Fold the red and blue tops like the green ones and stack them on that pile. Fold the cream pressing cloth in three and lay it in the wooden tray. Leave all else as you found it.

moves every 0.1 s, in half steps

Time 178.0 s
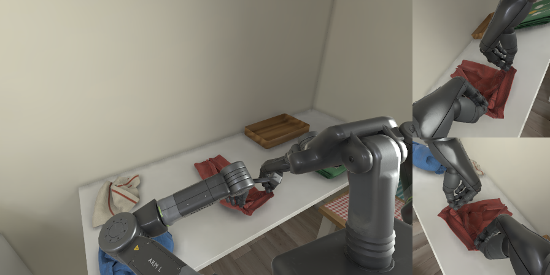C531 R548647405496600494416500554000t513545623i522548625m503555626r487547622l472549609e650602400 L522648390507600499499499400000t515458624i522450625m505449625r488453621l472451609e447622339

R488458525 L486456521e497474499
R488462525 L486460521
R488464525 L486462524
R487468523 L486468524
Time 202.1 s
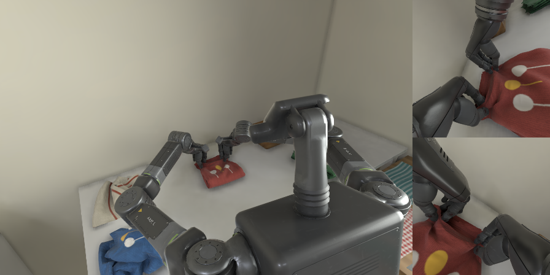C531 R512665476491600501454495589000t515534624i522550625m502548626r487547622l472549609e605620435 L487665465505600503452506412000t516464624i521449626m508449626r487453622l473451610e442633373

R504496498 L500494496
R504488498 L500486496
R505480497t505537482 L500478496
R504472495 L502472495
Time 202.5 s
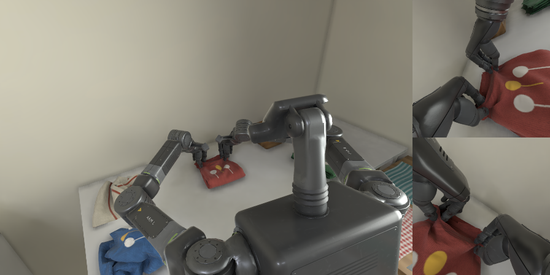C531 R512663476491600501454495589000t515534624i522550626m502548626r487547622l472549609e605619435 L487663465505600503452505412000t516464624i521449626m508449626r487453622l473451610e441632373

R506470494 L501468493
R504470495 L501470493
R504474498 L500472496
R504478498 L500478496499502498500
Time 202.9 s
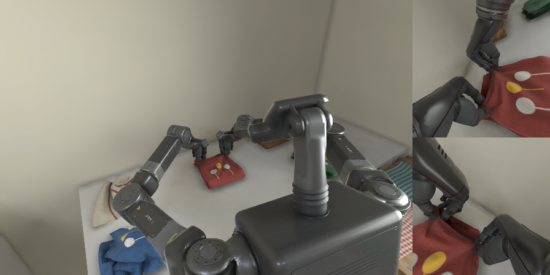C531 R513658476491600501454495589000t515535624i522550626m502548626r487547622l472549609e606616435 L487658464505600503452505412000t516464624i521449626m508449626r487453622l473451610e441629373

R504482498 L501482497
L501490497
L501494497
hold
hold
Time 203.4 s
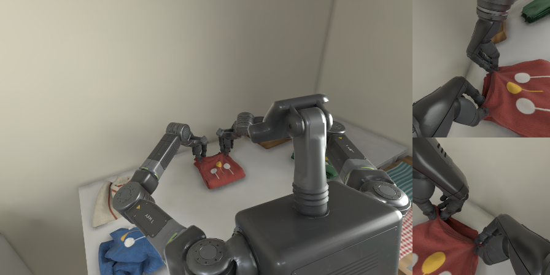C531 R513656476491600501454495589000t515535624i522550626m502548626r487547622l472549609e606615435 L487656464506600503451505413000t516464624i521449626m508449626r487453622l473451610e441629373

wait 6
R502502499 L497502499
R500506500 L497508499
R499512503 L496512502501498502500
R497514504 L496514502
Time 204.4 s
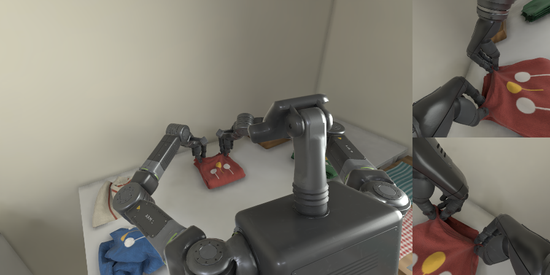C531 R513657476491600501454495589000t515535624i522550626m502548626r487547622l472549609e606616435 L487657464506600503451505413000t516464624i521449626m508449626r487453622l473451610e441629373

R499512503 L496512500
R499510503 L496510500
L497506499
hold
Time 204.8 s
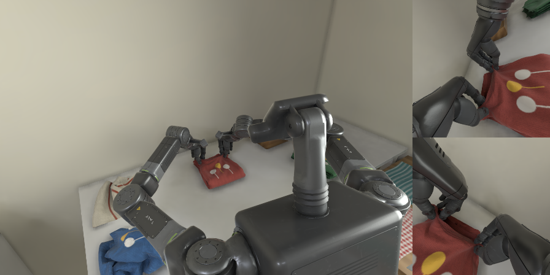C531 R512659477491600501454495589000t515535624i522550626m502548626r487547622l472549609e605617435 L486660465505600503452505412000t516464624i521449626m508449626r487453622l473451610e441630373

hold
hold
Rt504532485i497482491m502492495r500503500l499502501 Lt504467484i498519491m497510495r500498500l499498500
Rt502515494i499500499m501506499r500511501l498509502 Lt501485494i500501499m497498498r500492500l498489501
Rt500493500i499516501m500520501r499520501l498521501 Lt500508500i500483501m497483500r498474502l499477501
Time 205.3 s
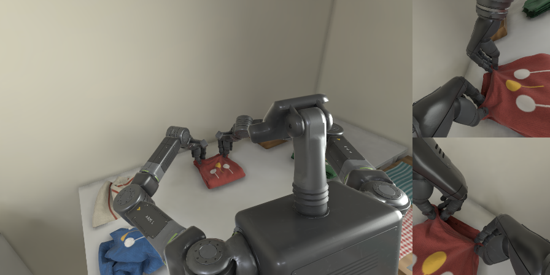C531 R512659477491600501454495589000t516537623i522554626m502552625r487553622l471555610e605617435 L486660465505600503452505412001t516462624i521445627m506446625r487448622l471445610e441631373

Rt499483501i500521500m500524501r499522500l501524500 Lt500517500i500483499m498480500r500475500l500476500
Rt499478501i499519499m502520499r501514499l502517499 Lt499523501i499480498m498483499
Rt500486501i499513499r501509499l502508499 Lt499514501i500488499m499490500l502493499
Rt500496500i499505499m502504499r501506499l501503499 Lt500504500i500494500l501497499
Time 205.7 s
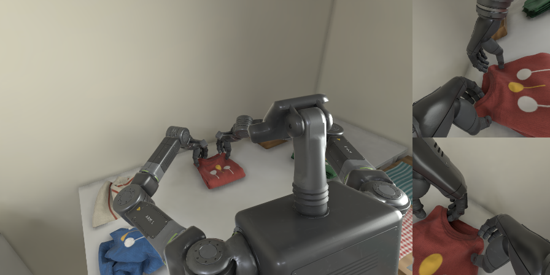C531 R512660477492600501454495589042t515518624i521575626m504574625r487572622l472575610e605617435 L486660465505600503452505412041t515482624i521425625m504426625r487425622l472424610e441630373

Rr500504500
Rt500502500i500499500 Li500501500
hold
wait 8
R500490500 L499490498
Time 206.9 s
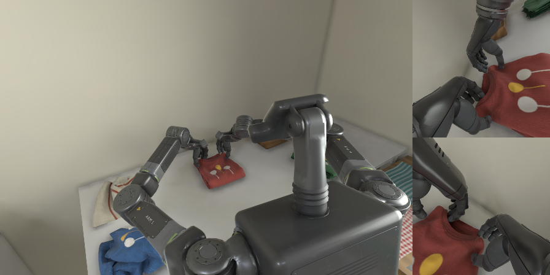C531 R512660477492600501454495589041t515519624i521574625m504575625r487575622l473576609e605617435 L486660465505600503452505412040t515481624i521425625m504425625r487425622l472423609e441630373

R499476503 L498474501
R498464505 L498462501
R500460504502500499500 L497458499
R505460504 L494460494498498501500
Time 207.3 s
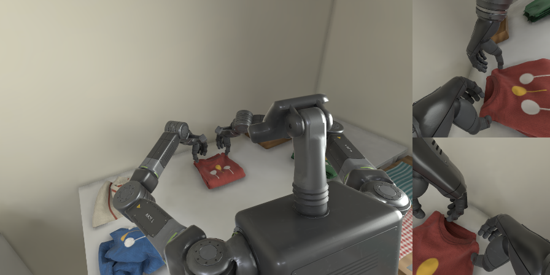C531 R512653478492600502454495589041t515519624i521574625m504575625r487575622l473576609e604614435 L485653465505600503452505412040t515481624i521425625m504425625r487425622l472423609e441628374

R507462501501498497500 L493460488499492503500
R513462495500498496500 L490458478497488504500e486472492
R521460489499498494500 L485460465497484504500
R529460482499498494500 L480458451497484504500
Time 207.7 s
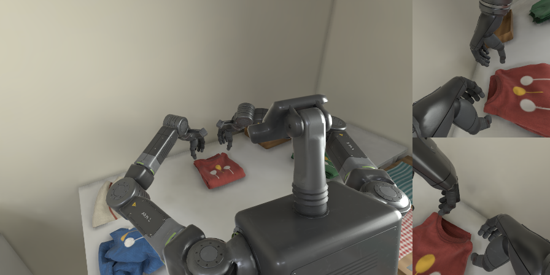C531 R515646477495600501453496588041t515519624i521574625m504575625r487575622l473576609e605610435 L483646460503600502460503409040t515481624i521425625m504425625r487425622l472423609e439623372

R535460476499498494500 L477460440497482504500
R539466472499498494500 L474464432497482504500
R539470472499496494500 L474472427496480505500
R539474472499496494500 L475478429497480504500
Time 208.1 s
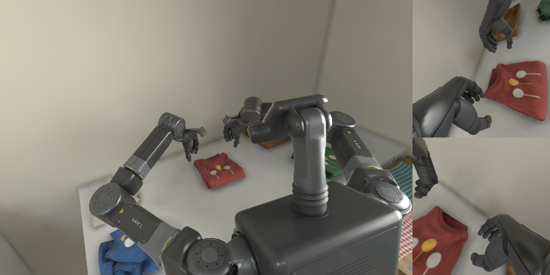C531 R522640472499600501451499587041t515519624i521574625m504575625r487575622l473576609e611607434 L478640447500600500472500404040t515481624i521425625m504425625r487425622l472423609e431620364

R537478471500496496500 L479484432498482501500
R537480471499494498500 L482488433498484501500
R537484471500494500500 L483492432498484501500
R535484472500494500500 L484492433498484501500e472492449
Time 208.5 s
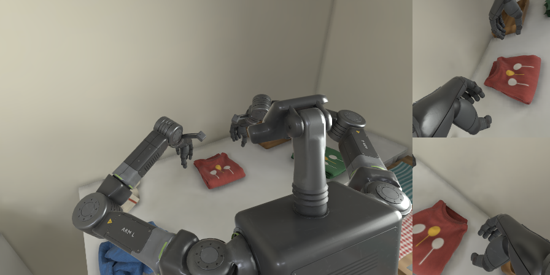C531 R529637468500600501449499586041t515519624i521574625m504575625r487575622l473576609e618605433 L474638436499600500482500402040t515481624i521426625m504425625r487425622l472423609e425619354

R532486471500496500500 L486492437500486500500
R529488473500496500500 L488492440500488500500
R528492476500496500500 L490494444499488498500
R526494477500496500500 L492496447497488499500
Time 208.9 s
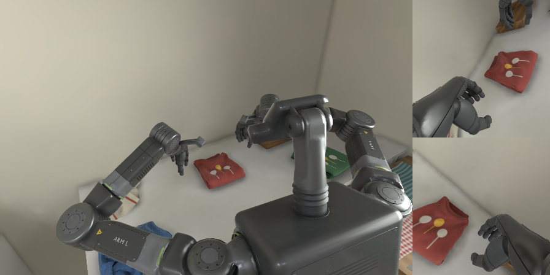C531 R535635462500600501446499584041t515519624i521574625m504575625r487575622l473576609e625605431 L471637423500600500492500400040t515481624i521426625m504425625r487425622l472423609e421618345

R524494478499496498500 L494496451498490501500
R521494480 L496496454498492501500
R519496481500496500500 L495496457500492500500
R516498484 L495498466500494500500
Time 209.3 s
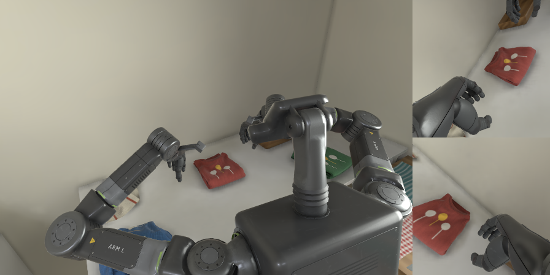C531 R539635458500600501444499583041t515519624i521574625m504575625r487575622l473576609e629605430 L470637414500600500498500400040t515481624i521426625m504425625r487425622l472423609e419618338

L498498480500496500500
hold
hold
hold
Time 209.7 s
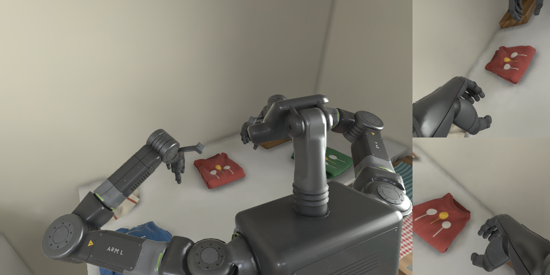C531 R539635458500600501444499583041t515519624i521574625m504575625r487575622l473576609e630605429 L470637413500600500499500400040t515481624i521425625m504425625r487425622l472423609e418618336

L502498499
hold
R501498497498500501500
R497498495497502504500
R494500489493504508500
R489500483489506513500e502502499
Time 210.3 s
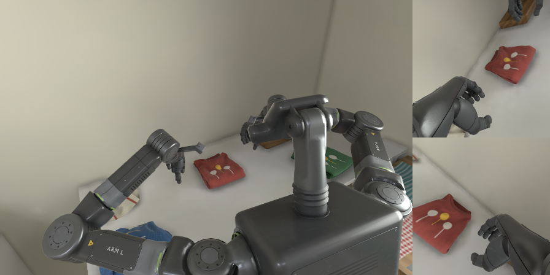C531 R539635457498600499445500583041t515519624i521574625m504575625r487575622l473576609e630606429 L470637413500600500499500400040t515481624i521425625m504425625r487425622l472423609e418617336

R485502476483508518500e508506498
R479500470477510524500e508508498
R476502463469514531500e512516498
R470496457463518536500e512516498
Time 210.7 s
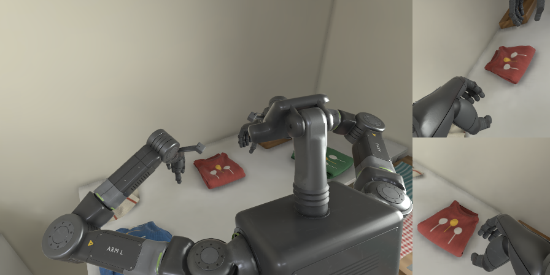C531 R534636451482597485450504587041t515519624i521574625m504575625r487575622l473576609e632607429 L470637413500600500499500400040t515481624i521425625m504425625r487425622l472423609e418617336

R467492452456520540500e514518497
R467484447449522541500e516520496
R466476446441526546500e515522494
R467468443432530546500e517522493
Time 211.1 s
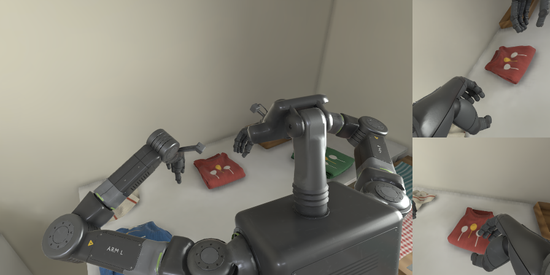C531 R526632441453579460460521589041t515519624i521574625m504575625r487575622l473576609e635611428 L470637413500600500499500400040t515481624i521425625m504425625r487425622l472423609e418617336

R469460444425532545500e523526492
R475452450417534545500e520526491
R480444454408534545500e524528489
R486436462400536543500
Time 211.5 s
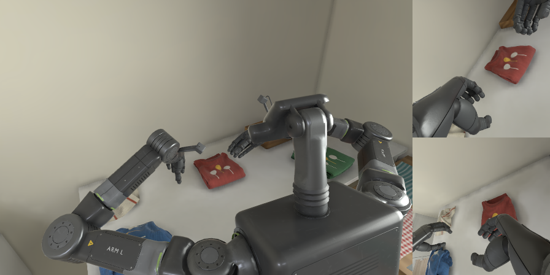C531 R520624431427539444467552579040t515519624i521574625m504575625r487575622l473576609e640615426 L470637413500600500499500400040t515481624i521425625m504425625r487425622l472423609e418617336

R494432472395534541500
R502430483388534538500
R511432494383530536500
R516434505378528535500
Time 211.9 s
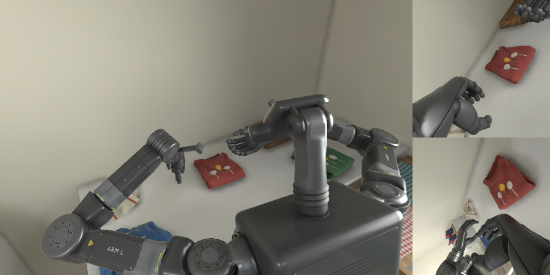C531 R519606427412472462460587528040t515519624i521574625m504575625r487575622l473576609e645620423 L470637413500600500499500400040t515481624i521425625m504425625r487425622l472423609e418617336

R522440515372524533500
R526448522370520532500
R523458526365516532500
R513468527362512534500
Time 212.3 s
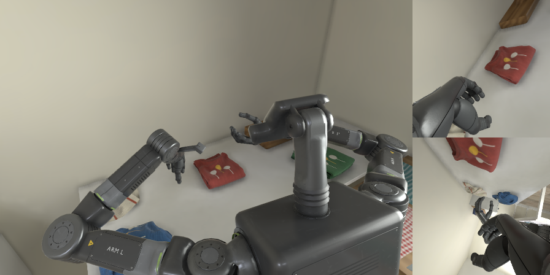C531 R523595433420442516441571461040t515519624i521574625m504575625r487575622l473576609e650624419 L470637413500600500499500400040t515481624i521425625m504425625r487425622l472423609e418617336

R506482531359510538500
R500502534361508537500
R501522536364510535500
R503540535370510532500e491514505
